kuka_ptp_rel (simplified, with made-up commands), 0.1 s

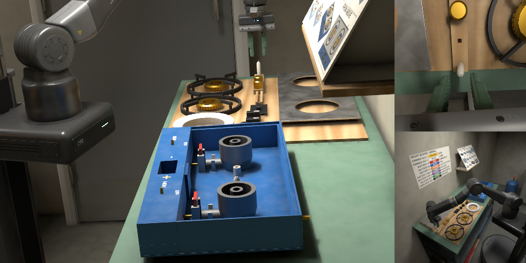R joints -62 67 39 0 74 -46, 450 599 921, 0 0 -100, -95 -31 0, 28. Torso joints 499. Base. Camera 1037 -1394 1416, -36 87 -34, 93 35 -8

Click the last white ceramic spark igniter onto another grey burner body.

PTP_REL {A1 -0.01, A2 0.27, A3 0.13, A4 0.00, A5 -0.40, A6 0.01}
